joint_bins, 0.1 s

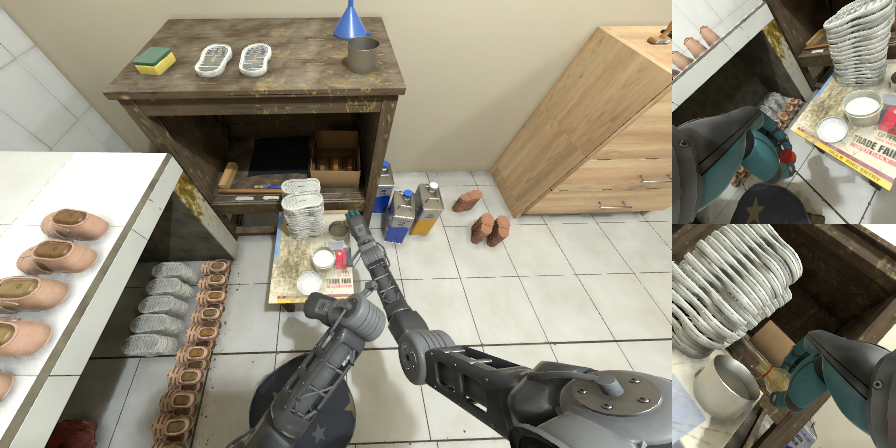R joints 16 -7 25 53 -35 15 8, 661 -333 354, 65 -25 -72, 74 1 67, 32, tips 17 23 125, 20 71 126, 4 70 125, -12 67 121. L joints 17 -4 -65 97 -24 -115 93, 370 -68 480, -1 0 -100, -78 -63 1, 15, tips 16 -32 124, 24 -64 125, 7 -61 124, -10 -43 56. Torso joints 27. Base. Camera 221 -32 1177, 47 -25 -85, -46 -89 0

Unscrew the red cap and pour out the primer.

127 130 124 128 134 129 120 46 128 128 128 128 128 128 128 128 128 128 128 128 128 128 128 128 128 128 128 0 128 128 128 128 128 128 128 128 128 128 128 128 128 128 128 128
